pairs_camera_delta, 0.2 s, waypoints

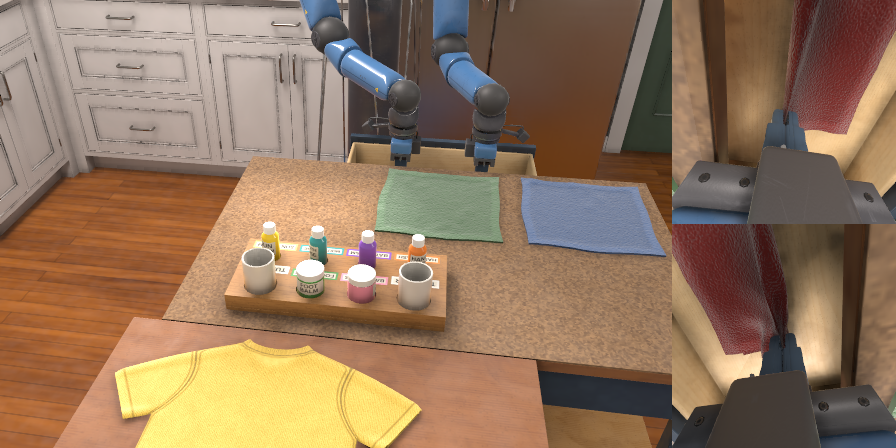R 164 -119 1584, 1 82 57, -16 57 -81, 5. L 361 -103 1557, 0 83 56, 16 -56 81, 4. Base. Camera 1541, -1 -82 -57

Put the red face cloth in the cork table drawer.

R: position x=-2 y=+8 z=-4 grip=-1 | L: position x=-2 y=+9 z=-3 rotation rx=+0.0 ry=+0.1 rz=-0.1 grip=+1 | base forward=+0 left=+0 turn_left=+0.0
